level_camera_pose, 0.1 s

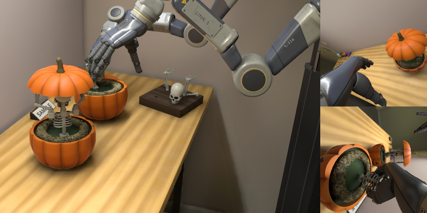R -212 586 1458, -57 81 -11, 20 1 -98, 25, tips 19 27 123, 22 67 124, 6 68 123, -10 43 55, -22 42 51. L -87 396 1031, 0 100 0, 94 0 34, 96, tips 15 12 123, 21 -106 124, 4 -106 125, -13 -107 122, -28 -104 102. Base. Camera 737, 2 43 90, 100 -6 0
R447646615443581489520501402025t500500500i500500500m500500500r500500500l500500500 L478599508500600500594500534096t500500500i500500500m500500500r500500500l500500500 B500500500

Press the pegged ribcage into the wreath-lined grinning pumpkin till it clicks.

R447648614443582489520501402010t501525492i499489497m499490498 L479599508500600500594500534096
